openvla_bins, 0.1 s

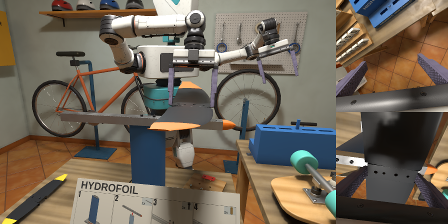R 74 -29 654, -6 100 -3, 99 6 -15, 120. L 543 -167 993, 21 98 0, -81 18 55, 128. Base. Camera 588, 1 -96 -27

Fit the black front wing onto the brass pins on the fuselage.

128 128 128 127 127 127 219 128 128 128 128 128 128 255 128 128 128
